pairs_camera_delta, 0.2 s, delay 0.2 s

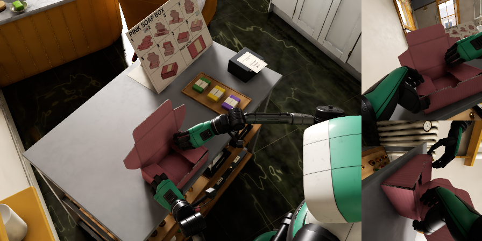R 15 66 1306, -59 -3 80, -65 61 -46, 52, tips 15 14 124, 21 83 125, 4 79 126, -13 80 122, -27 82 110. L -35 219 1189, -2 3 100, 72 70 0, 45, tips 15 -17 124, 21 -76 125, 4 -77 126, -12 -76 121, -28 -80 109. Base. Camera 1904, -1 -59 -81

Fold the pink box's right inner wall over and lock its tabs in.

R: position x=+0 y=+6 z=+15 rotation rx=-0.1 ry=+0.2 rz=-0.2 grip=-19 thumb thumb_x=+0 thumb_y=+10 thumb_z=+0 index index_x=+0 index_y=-11 index_z=+0 middle middle_x=+0 middle_y=-9 middle_z=+0 ring ring_x=+0 ring_y=-10 ring_z=+0 little little_x=+0 little_y=-9 little_z=+0 | L: position x=+2 y=+8 z=+17 rotation rx=-1.5 ry=+2.5 rz=-0.9 grip=-15 thumb thumb_x=+0 thumb_y=+0 thumb_z=+1 index index_x=+0 index_y=+0 index_z=+0 middle middle_x=-1 middle_y=+10 middle_z=-3 ring ring_x=+0 ring_y=-7 ring_z=+3 little little_x=+0 little_y=+0 little_z=+0 | base forward=+0 left=+0 turn_left=+0.0
